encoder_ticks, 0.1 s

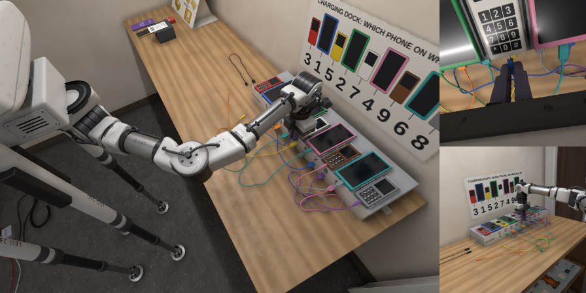R joints 57 88 -83 69 85 -96 11, 821 -246 85, 0 0 -100, 0 -100 0, 7. Torso joints 603. Base. Camera 458 -583 737, 15 55 -82, 89 -44 -13
2700,3044,1109,2838,3016,952,2178,7,603,0,0,2048

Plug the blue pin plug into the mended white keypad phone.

2678,3046,1111,2803,3011,957,2165,0,603,0,0,2048
